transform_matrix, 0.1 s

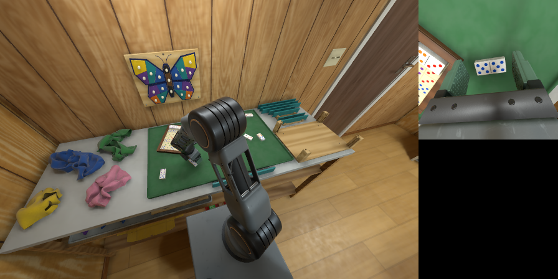R 462 98 54, 15 -27 -95, -88 -48 0, 71. Base. Camera 15 144 689, 64 -19 -75, -28 -96 0
matrix: 0.453 -0.878 0.153 0.462 -0.835 -0.478 -0.273 0.098 0.313 -0.004 -0.950 0.054; gripper: 0.071
base: 0.000 0.000 0.000

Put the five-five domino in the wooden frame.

matrix: 0.455 -0.878 0.152 0.463 -0.834 -0.479 -0.273 0.099 0.312 -0.002 -0.950 0.041; gripper: 0.067
